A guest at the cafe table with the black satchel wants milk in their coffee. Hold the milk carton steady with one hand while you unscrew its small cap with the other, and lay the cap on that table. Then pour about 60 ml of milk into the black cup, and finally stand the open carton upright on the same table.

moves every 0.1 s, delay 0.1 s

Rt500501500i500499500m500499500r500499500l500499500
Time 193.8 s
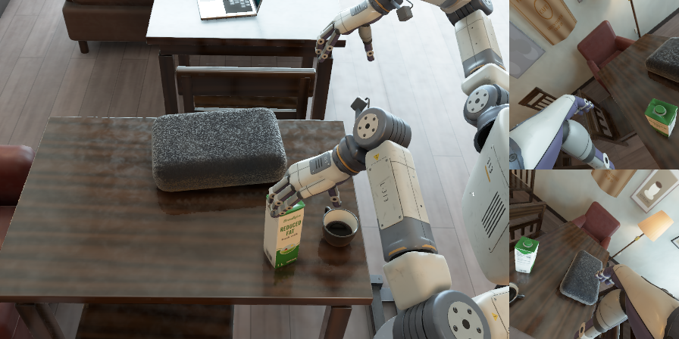C548 R553698516500600500400500499096t515488623i521606624m504606625r487607622l472604602e634690562 L523705411500600500600500501096t515512623i521394624m504394625r487393622l472396602e561675330

Rt500512501i500488501m500488500r500488500l500491505 L501502501502499500500
Rt500511501i500487501l500492504 L501506501506499501500
Rt500515501i500487501m500488500r500489500 L502512502511498503500
Rt500513500i500488500m500488500r500489500l501490504 L502516502515496504500
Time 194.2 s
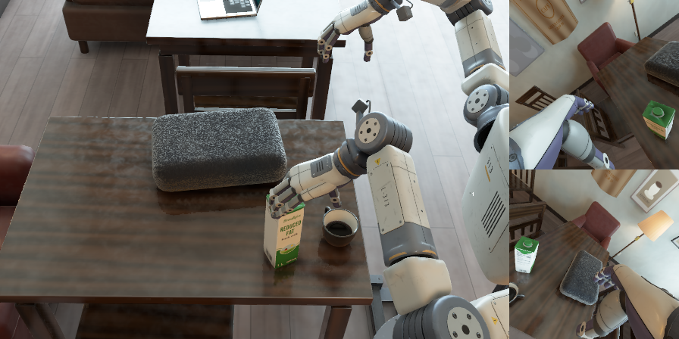C548 R553698516500600500400500499081t515498624i521594625m504596625r487596622l472596607e634690562 L523707412499600506600501502096t515512623i521394624m504394625r487393622l472396602e561677329

Rt500513500i500489500m500488500r500488500l500487502 L503519502518496504500
Rt500512500i500490500m500488500r500488500l500487501 L503520503519496504500
Rt500511500i500489500m500488500r500488500l500490500 L503520504518495503500
Rt500505500i500497500m500499500r500494500l500498499 L503520504518495503500
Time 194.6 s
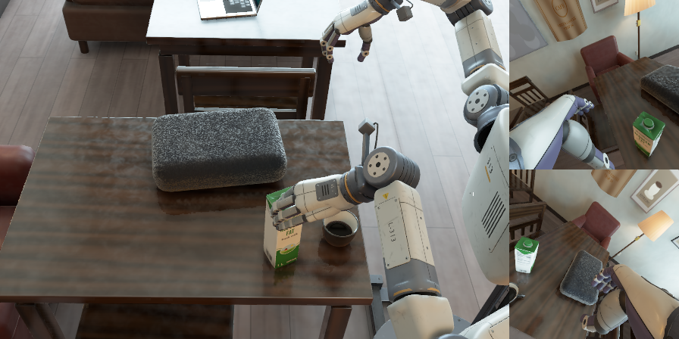C548 R553698516500600500400500499052t515513624i521581626m504582625r488582622l473581609e634690562 L524715414491595531599506510096t515512623i521394624m504394625r487393622l472396602e562687321

Rt501520496i500489498m500495499r500494500l500497500 L503520504518496504500
Rt500502500i500497500m500496500l500497500 L503520503518496504500e509526482
Rt501510498i500491499m500494499 L503521503518496504500
Rt502522493i499486497m500489498 L503521504519495504500
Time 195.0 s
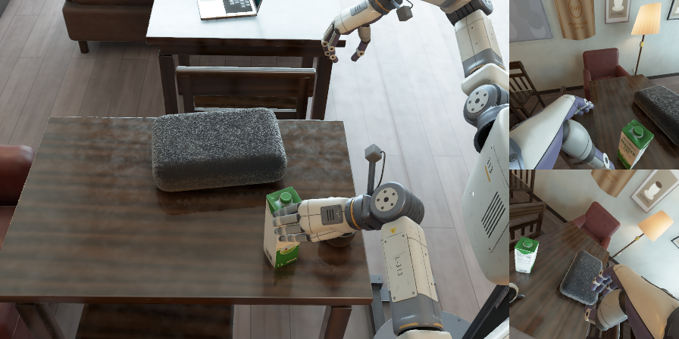C548 R553698516500600500400500499033t515525623i521572625m504575625r488575622l473577609e634690562 L525723417483582555598508518096t515512623i521394624m504394625r487393622l472396602e565699314

Rt500495501i500502500m500499500 L504521505519495504500
L503521505518496504500
L503521505518496504500
L503521504518495504500
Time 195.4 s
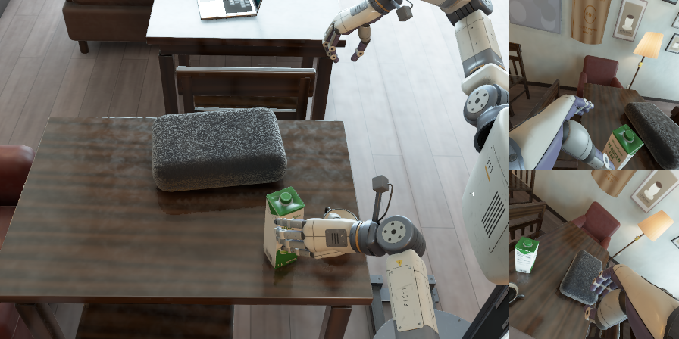C548 R553698516500600500400500499033t515524624i521572625m504572625r488575622l473576609e634690562 L526731419474563573596508527096t515512623i521394624m504394625r487393622l472396602e569714309

L504521504518495504500
L503521505518496504500e515539500
L503521506518496504500e517540502
L503522506519495505500e521546506
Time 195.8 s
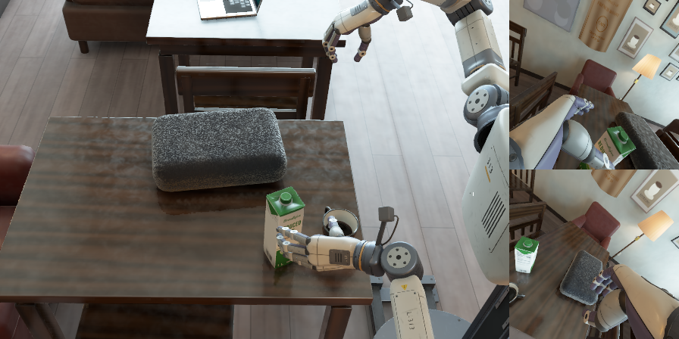C548 R553698516500600500400500499038t515520624i521573625m504573625r488575622l473576609e634690562 L527740422466540585594505535096t515512623i521394624m504394625r487393622l472396602e575731309

L503520505518495504500e525550509
L503518505516496504500e528548511
L501514504512497503500e526539511
L501511503509498502500e522530510
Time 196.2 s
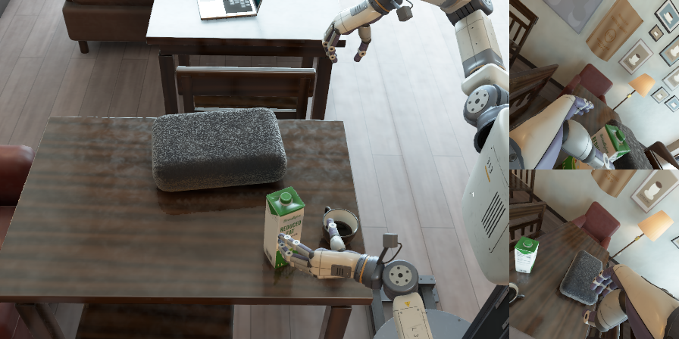C548 R553698516500600500400500499038t515520624i521573625m504573625r488575622l473576609e634689562 L528747424459516590591501541096t515512623i521394624m504394625r487393622l472396602e585751312

L501507502506498502500
hold
hold
hold
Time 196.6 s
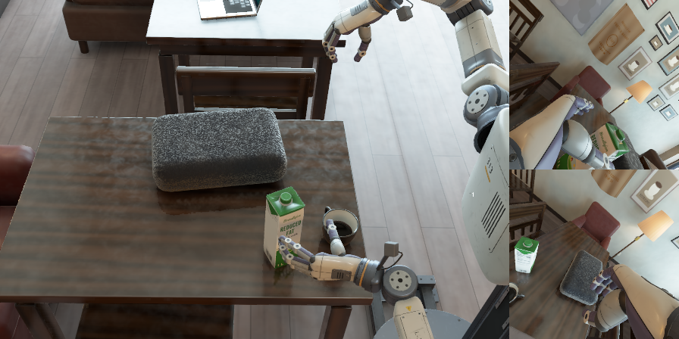C548 R553698516500600500400500499038t515520624i521573625m504573625r488575622l473576609e634689561 L529749425457509590590500543096t515512623i521394624m504394625r487393622l472396602e591760315

hold
R500501498499500500500
R500502495496500499500
R500504492494499498500
R501505489491499497500e499504501
R501506486489499496500e500503501
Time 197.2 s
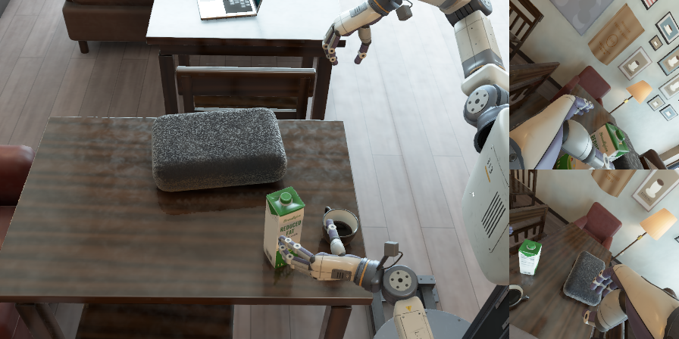C548 R553698514501600495400501499038t515520624i521573625m504573625r488575622l473576609e634690562 L529749425457509590590500543096t515512623i521394624m504394625r487393622l472396602e591760315

R502506483487499496500e499505501
R502507480484499495500e499507501
R502506477482499493500e497509502
R503504474479500491500e495510502
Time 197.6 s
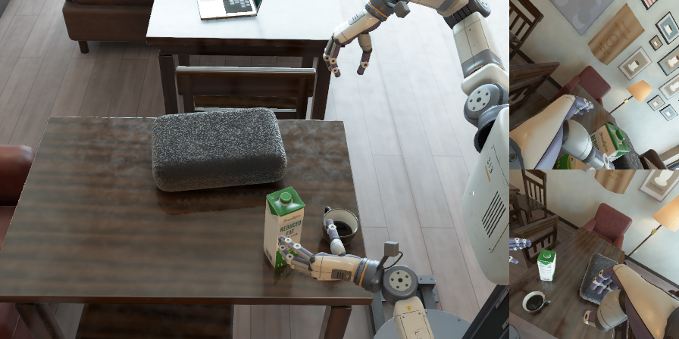C548 R554701506508597476400507496038t515520624i521573625m504573625r488575622l473576609e633692562 L529749425457509590590500543096t515512623i521394624m504394625r487393622l472396602e591760315

R504502471477500490500e495508501
R505499470475500489500
R505495469473501487500
R504491468471501485500
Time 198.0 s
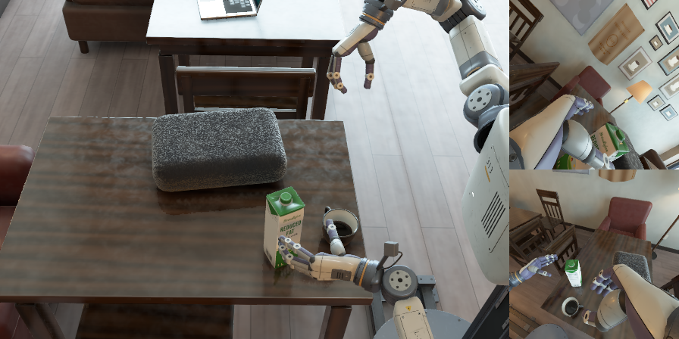C548 R556702493522581446402520491038t515520624i521573625m504573625r488575622l473576609e631696563 L529749425457509590590500543096t515512623i521394624m504394625r487393622l472396602e591760315

R504487469471501483500
R503482471469501480500
R501478473468502477500
R498475476468502474500e488512500
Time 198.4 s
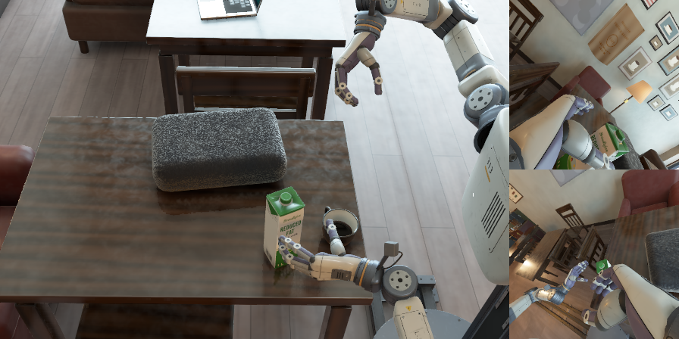C548 R559694478537542417410539479038t515520624i521573625m504573625r488575622l473576609e628701563 L529749425457509590590500543096t515512623i521394624m504394625r487393622l472396602e591760315

R495472479467502471500e488509499 Le502498500
R490471484467501468500e488507499 Le501500500
R485471489468501466500e485509499
R478472493469500462500e484508498 Le498501500
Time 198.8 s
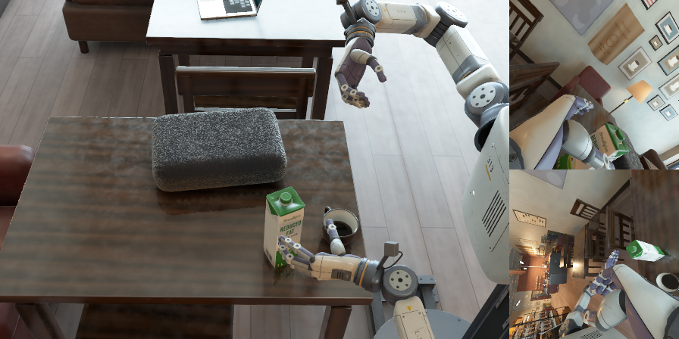C548 R557680469540481410432559457038t515520624i521573625m504573625r488575622l473576609e622706562 L529749425457509590590500543096t515512623i521394624m504394625r487393622l472396602e592759315

R471477497470499459500e483506498
R465483499471499456500e484505498
R457491499471498452500e480505496
R446498497471498445500e475506494
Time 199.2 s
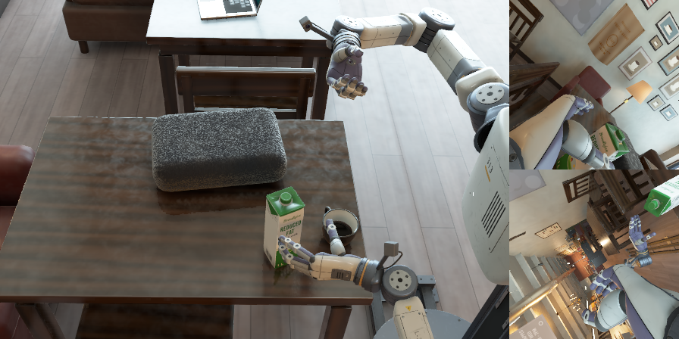C548 R544668467511428431471564428038t515520624i521573625m504573625r488575622l473576609e615709561 L528749425457509590590500543096t515512623i521394624m504394625r487393622l472396602e591760315

R439506491473497441500e469506491
R443513484477496442500e469506490
R450516479480496446500
R458518476482496450500
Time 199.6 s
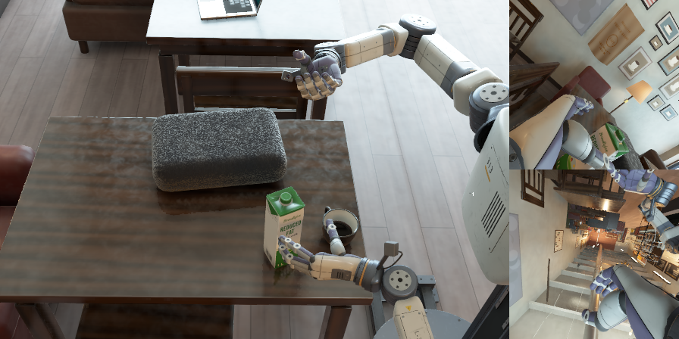C548 R517669464447425461519534408038t515520624i521573625m504573625r488575622l473576609e602711557 L528749425457509590590500544096t515512623i521394624m504394625r487393622l472396602e591759315

R464520473481496451500
R471521471481496452500
R477523469482497452500
R483525467482498452500e470502481
